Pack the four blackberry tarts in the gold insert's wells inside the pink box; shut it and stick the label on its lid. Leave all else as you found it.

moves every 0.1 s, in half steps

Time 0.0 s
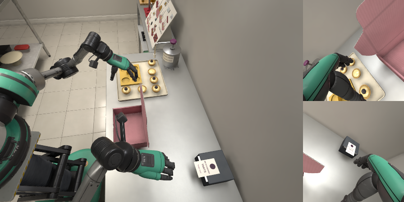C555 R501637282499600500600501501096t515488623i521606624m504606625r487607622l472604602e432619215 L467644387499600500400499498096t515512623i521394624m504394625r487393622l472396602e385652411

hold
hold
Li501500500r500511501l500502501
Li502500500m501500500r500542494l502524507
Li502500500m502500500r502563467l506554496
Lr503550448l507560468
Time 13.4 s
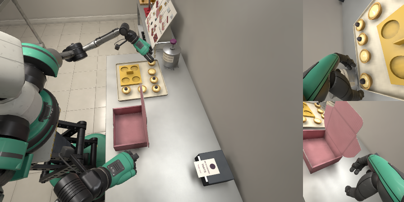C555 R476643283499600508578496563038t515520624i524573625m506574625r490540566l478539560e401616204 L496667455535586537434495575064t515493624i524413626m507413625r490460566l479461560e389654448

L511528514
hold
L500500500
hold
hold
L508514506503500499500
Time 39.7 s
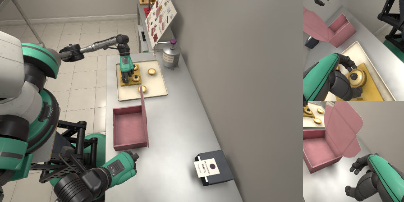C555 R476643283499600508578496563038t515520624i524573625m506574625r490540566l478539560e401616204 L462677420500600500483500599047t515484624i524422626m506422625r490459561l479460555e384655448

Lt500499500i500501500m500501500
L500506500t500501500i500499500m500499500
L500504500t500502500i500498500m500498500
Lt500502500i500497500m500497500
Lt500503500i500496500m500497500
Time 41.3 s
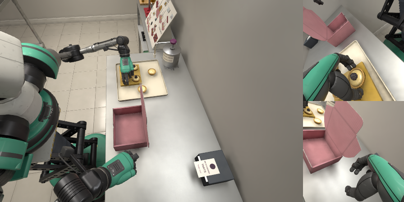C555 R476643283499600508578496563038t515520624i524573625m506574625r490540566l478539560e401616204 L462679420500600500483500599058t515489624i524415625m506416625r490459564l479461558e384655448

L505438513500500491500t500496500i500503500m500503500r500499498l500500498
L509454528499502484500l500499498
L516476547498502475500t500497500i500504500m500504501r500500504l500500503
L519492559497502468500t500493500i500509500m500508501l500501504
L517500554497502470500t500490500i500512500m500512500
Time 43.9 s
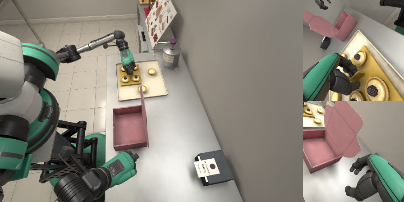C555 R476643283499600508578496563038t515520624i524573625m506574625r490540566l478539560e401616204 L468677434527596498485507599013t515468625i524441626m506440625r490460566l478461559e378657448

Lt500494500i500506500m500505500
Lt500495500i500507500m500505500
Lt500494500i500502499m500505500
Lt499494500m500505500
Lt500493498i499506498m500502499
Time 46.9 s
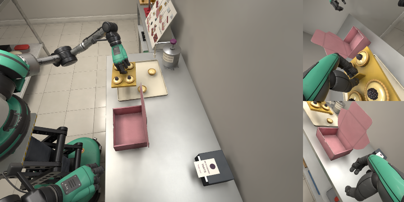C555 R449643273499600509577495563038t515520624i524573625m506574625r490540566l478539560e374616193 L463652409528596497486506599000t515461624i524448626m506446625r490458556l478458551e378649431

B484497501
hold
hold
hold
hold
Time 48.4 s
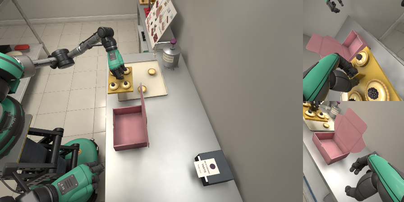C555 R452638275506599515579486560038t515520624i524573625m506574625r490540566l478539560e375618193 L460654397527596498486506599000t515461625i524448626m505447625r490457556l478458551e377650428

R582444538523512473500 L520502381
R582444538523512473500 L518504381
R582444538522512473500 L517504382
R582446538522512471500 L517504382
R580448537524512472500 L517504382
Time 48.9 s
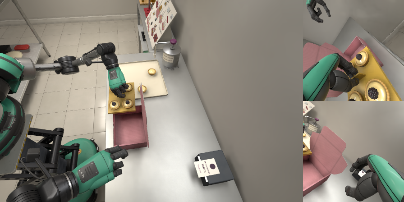C555 R471626284527591530578461548038t515520624i524573625m506574625r490540566l478539560e389623199 L464655371527596498486506599000t515461625i524448626m505447625r490457556l478458551e386653417

R576452536524512472500 L519504383
R561460531525512470500 L525504386
R545472526525512470500e515514511 L530504393
R529484518525512470500 L529504414
R519492516524512472500 L523502440
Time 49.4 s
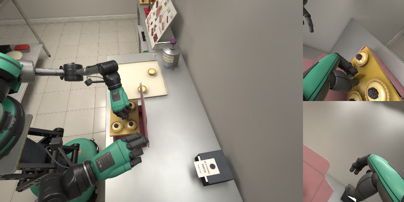C555 R489616292554572544568432528038t515520624i524573625m506574625r490540566l478539560e396628203 L471657341526596498486506599000t515461625i524448626m505447625r490457556l478458551e397653403

R513498515524512472500 L514502471
R510498516523512473500
R507498512518510480500
R506498507511508485500 L499498502
R504498502506504492500
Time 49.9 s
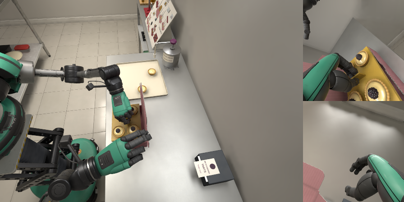C555 R492614296570552549555417510038t515520624i524573625m506574625r490540566l478539560e397638206 L473657337527596498486506599000t515461625i524448626m505447625r490457556l478458551e398652400

hold
R500498500501500498500
R500500500
hold
hold
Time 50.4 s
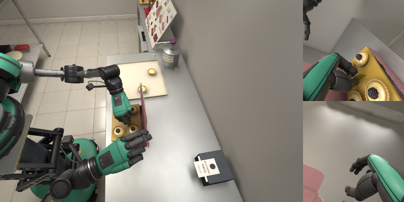C555 R493615296571550549554416508038t515520624i524573625m506574625r490540566l478539560e397640206 L473657337527596498486506599000t515461625i524448626m505447625r490457556l478458551e398652400

hold
hold
R498500499
hold
hold
R498498499
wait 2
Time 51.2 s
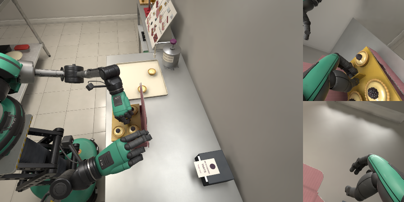C555 R493615296571550549554416508038t515520624i524573625m506574625r490540566l478539560e396639206 L473657337527596498486506599000t515461625i524448626m505447625r490457556l478458551e398652400

L505500504490498498500
L508504506482498496500
L509506509479498497500
R499500506 L508510506482498496500
R496500527 L505526503488498497500
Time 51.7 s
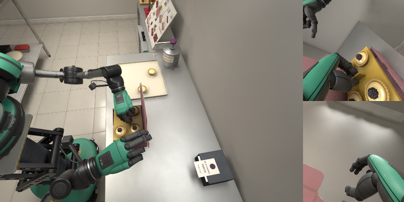C555 R493615296571550549554416508038t515520624i524573625m506574625r490540566l478539560e397640206 L474658338529595487485517597000t515461625i524448626m505447625r490457556l478458551e395656401

R495502553 L502546501
R492502583e550526554 L500558500
R492502598e556528568 L499562502
R491502604e557528577 L499556502
R489502599e551528579 L500546500
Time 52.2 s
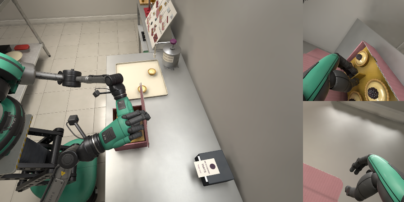C555 R491615315571550549554416508038t515520624i524573625m506574625r490540566l478539560e408646220 L475672338530594484484521597000t515461625i524448626m505447625r490457556l478458551e391663401

R490502577e538520566 L500532500
R492502554e525512547 L498522499
R497500525 L498510499
R498500510500500500500
hold
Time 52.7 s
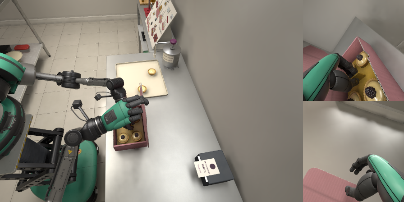C555 R490616327571550549554416508038t515520624i524573625m506574625r490540566l478539560e414649230 L475678338530594485484521597000t515461624i524448626m505446625r490457556l478458551e389665401

hold
L500498500498500499500
hold
hold
R515512500t500502500i500499500 Lt503478491i497511496m500510495
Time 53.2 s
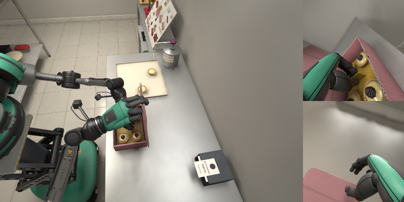C555 R490616327571550549554416508038t515520624i524573625m506574625r490540566l478539560e414649230 L475678338530594484485521596000t515461624i524448626m505446625r490457556l478458551e389665401

R531526504t500507499i500496499m500497499r500500499l501500499 L500500500t503477490m500510494
R531536504t500504500i500496500m500496500r500501500l501500500 Li497512495
R518534504t500503500i500496500r500501500 Lt504477490
R503528499t500502501i500496501m500497501r500500501
R494520499i500495500m500496500 L497498501500500500500
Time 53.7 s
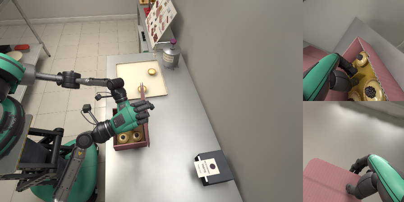C555 R496623328571551549554416508028t515525624i524568625m506570625r490541566l479539560e413652231 L475678338530594484484521596000t515461624i524448626m506446625r490457556l478458551e389665401

Rt500503500m500495500
Rm500499500r500500499
R500500500t500510498i499494499m500497499r500500498l500500498
Rt501517495i499491497m500494497r500500497
Rt501519494i499489497m500492497r500500497l500500497
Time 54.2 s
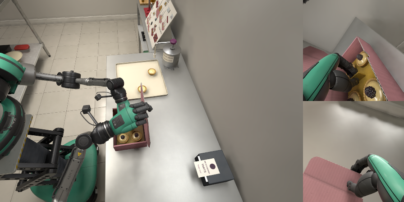C555 R495625328571551549554416508015t516533623i523563625m506563624r490540565l479539558e412653231 L475678338530594484484521596000t515460624i524448626m506446625r490457556l478458551e389665401

Rt501514495i499490497r500500497
Ri498489497m500496499r500500497l501501497
Ri498489497m500497500r500500497
Rt499508498r500500497l500501498
Rt499510497i499490497m500497499r500500497l500500498
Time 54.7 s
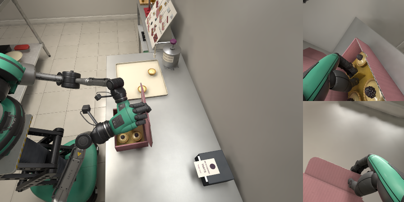C555 R495625328571551549554416508003t516539622i523558624m506556622r490540560l479540554e412653231 L475678338530594484484521596000t515460624i524448626m506446625r490457556l478458551e389665401

Ri499490497m500497499l500500498
Rt500511496i499489497m500497499r500501498l500501498
Rt499512496m500497499
Ri498489496m500497499l500501499
R496502498i498489496m500496499r499501499l500501499
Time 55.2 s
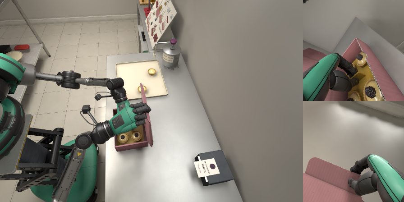C555 R495625328571551549554416508001t516540622i523557625m506555622r491541557l478541552e412653231 L475678338530594484484521596000t515460624i524448626m506446625r490457556l478458551e389665401

R482506496
R471510495
R473514496t499512496i498489496m499496498r500501499
R484518497
R489524499i498488496m499495497r500502499
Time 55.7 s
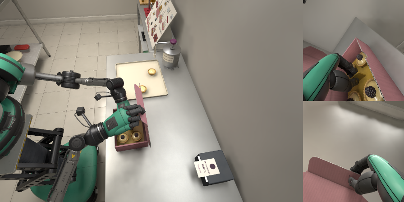C555 R490626327571550549554416508000t516543622i524556625m506555623r490542556l478542551e410655229 L475678338530594484484521596000t515460624i524448626m506446625r490457556l478458551e389665401

R489526499t499506498i498492498m500496499r500501500e488508492
R487530499t500501500i499499500m500499500r500499500e486508491
R487530499t501499500i500502500m501500500e486510491
R489532499t501498500i501503500m500501500
R494532499i501503500m500501500
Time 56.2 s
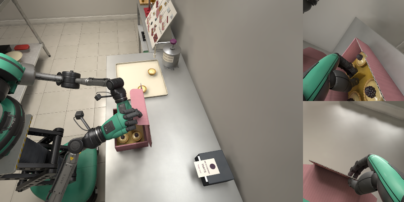C555 R487632326571550549553416508002t516540623i524557625m506557623r490542556l478542551e407658227 L475678338530594484484521596000t515460624i524448626m506446625r490457556l478458551e389665401

R497532501t500498500i500504500m500501500
R497532501t500491500i500508500m500506500r500499502l500499501 Lt503485495i497508497m500507497
R499530502t499482501i500513501m500512500r500499503l501497503 Lt501496499i499502499m500502499
R501526503t499480501i500512501m499513500r500499507l500499504 Lt500501500i500499500m500499500
R503520504t499489501m499510500l500499503 Lt500501500i501499500m499498500
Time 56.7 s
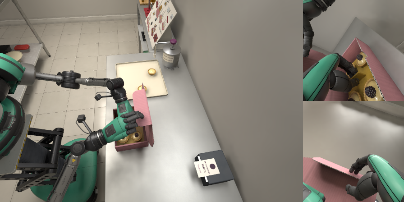C555 R486638326571550549553416508034t515523624i524570626m506574625r490540560l478540554e404661227 L475678338530594484484521596001t515462625i524447626m507445626r490457556l478458551e389665401

R499508502t500497501m499505500 Lt500501500i500498500
R491484500r500500502l501499504 Lt500502500i500498500m500498500
R486462498t500501500m500498500r500500502l501499504 L498490499t500506500i500491500m500494500r500501502l500501501
R481450498m500496501r500500502 L496464498t500507500r500500504l500502504
R479450497501502503500m501495501r500500502e514476493 L493436501t500501500i499497500m500499500r500501504l500501503
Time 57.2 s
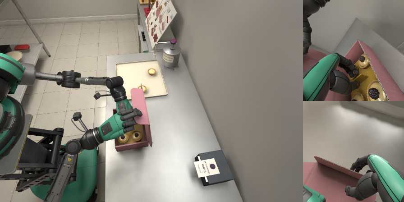C555 R483633326571551549554416508040t515520624i524574626m506577625r490540565l479539559e405660226 L475673337530594484484522596015t515469625i524438626m506439626r490457559l478460554e389664401

R471454495508504506500m501496500l500500501e511484496 L491424505497496501500t500504500i499496500m500496500l501501506
R466464493515506511500e504494500 L488430512492492503500t500509500i500492499m500491500r500503504l501501504
R468476487520506514500 L485452522486486507500t500511500i500489499m500488500r500502504l501501504
R478488481522506515500m500499500 L485468533479480508500r500501505
R490502469525508518500 L483482541474474508500r500500502
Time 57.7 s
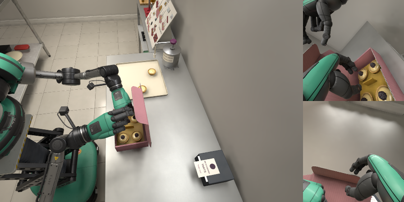C555 R477626323569550553562422494038t515520624i524573626m507574625r490540566l479539560e405658226 L471660342528593477473531591036t515479625i524428625m506427626r490460565l479461559e389662405

R496510461527508522500 L483484545472472509500r500500502
R499512455530510521500 L483484545472472509500
R500514453530510521500 L482484544472474509500
R501516454530510521500e474508481 L482484544472472509500
R501516454529510522500 L482484544472472509500
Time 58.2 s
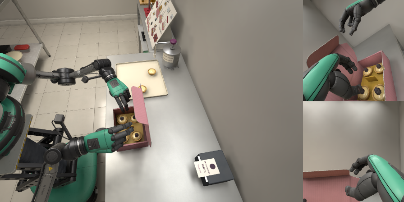C555 R476629313564548559573437472038t515520624i524573626m507573625r490540566l479539560e398662222 L468656352529588463452547574037t515479625i524427625m506427626r490460566l479461560e377669411

R502516457529510522500 L482484544473472510500
R506516459529510522500 L483484545473474510500
R516522461529510522500 L487484542472472509500
R524526463532510522500 L490486540472472509500
R534530465532510522500e487512500 L496488533471472511500
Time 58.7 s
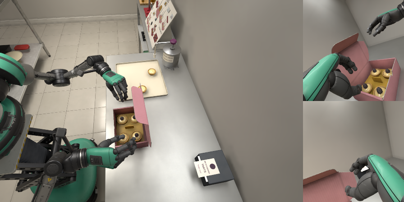C555 R480635302561542567579465450038t515520624i524573626m507573625r490540566l479539560e392665219 L464652363533579449431557544037t515479625i524427625m506427626r490460566l479461560e366674414

R539532468529510522500 L502490529473472510500
R544534468529510522500 L509492524472472509500
R545532470527510522500 L513494524472472509500
R542528480525508518500 L514494522472474509500
R540524490522508515500 L512492521473472510500
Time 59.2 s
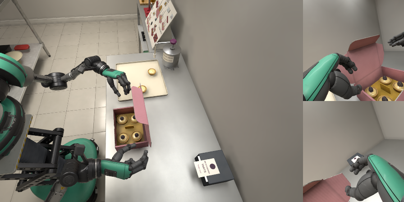C555 R489642296559537571579490440038t515520624i524573626m507573625r490540566l479539560e391668221 L466650369540570440420558515037t515479625i524427625m506427626r490460566l479461560e360679411

R540520505516506512500 L513492519473472510500
R536514512512504508500 L512492521472472509500
R521508512505502504500 L514494522472472509500
L512494521472472509500
R498498499 L513490519474472508500
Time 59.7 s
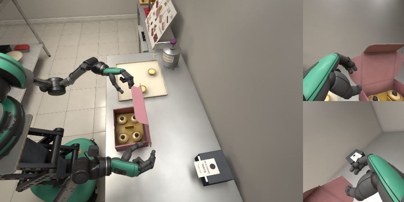C555 R496645297559534573577500437038t515520624i524573626m507573625r490540566l479539560e394670227 L471648374551557436416550478037t515479625i524427625m506427626r490460566l479461560e359683404

L511492518474472508500
L513492519472472509500
L512492521472472509500
L513492519472472509500e510510460
L511492518473472510500e506502483
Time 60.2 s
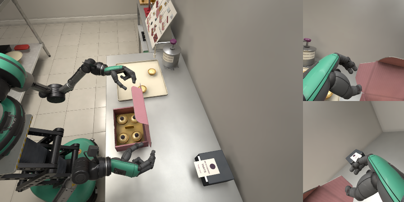C555 R496645297559535573577500437038t515520624i524573626m507573625r490540566l479539560e394670227 L474646379562546437422534448037t515479625i524427625m506427626r490460566l479461560e360687394

L511492518473472510500e505498498
L514492518473472510500e510498493
L516494514472472509500e515498492
L522494506472472509500e519496491
L527498495472472509500e526494488
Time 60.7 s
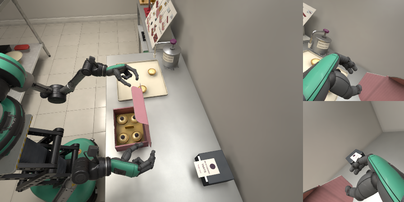C555 R496645297559535573577500437038t515520624i524573626m507573625r490540566l479539560e394670227 L478644383572539443434515427037t515479625i524427625m506427626r490460566l479461560e363686393

L529498489474474508500e531492481
L525502489480480506500e528494482
L517500492487486505500e521496488
L509500495e511496494
Le505498498
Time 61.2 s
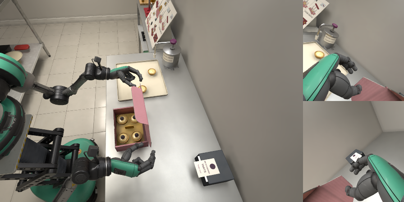C555 R496645297559535573577500437038t515520624i524573626m507573625r490540566l479539560e394670227 L484644381579534449446500416037t515479625i524427625m506427626r490460566l479461560e369685389

L498500499500500500500
hold
hold
hold
L492498503507508499500t500494500i500504500m500505500e487494533
L482498505515516496500t500493500i500505500m500506500
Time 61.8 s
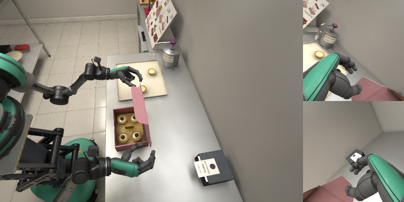C555 R496645297559534573577500437038t515520624i524573626m507573625r490540566l479539560e394670227 L483644381578534448445501417035t515478625i524428625m506428626r490460566l479461560e368685391

L472500509522522495500i500505500m500506500
L470502508525526494500t500499499i500502500m500501499
L473502501528530493500t500493499i500503500m500503499r500500499
L479502493528530493500t500499500i500502500m500501500r499500500
L483506485528530493500t500496499m500502499
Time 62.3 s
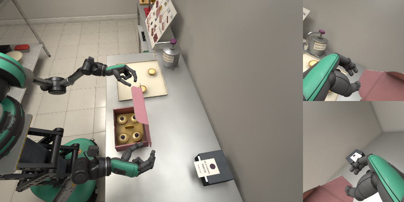C555 R496645297559535573577500437038t515520624i524573626m507573625r490540566l479539560e394670227 L477645381568543440428521434020t515470624i524434625m506434625r490460566l479461560e360682406

L487506481528530493500t500502500m500500501
L487506481528528493500e483466560
L487506481528528491500m500500501r501500500e486462558
L487506481528530493500e488462554
L487508481528530493500
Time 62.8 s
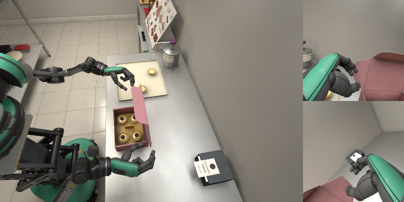C555 R496645297559535573577500437038t515520624i524573626m507573625r490540566l479539560e394670227 L473646376555554436417539461022t515471624i524434625m506435626r490460566l479461560e356674420

L487506481528528493500
L487506481528528493500
L487506481528530493500
L487506481528530493500
L488506479529530494500
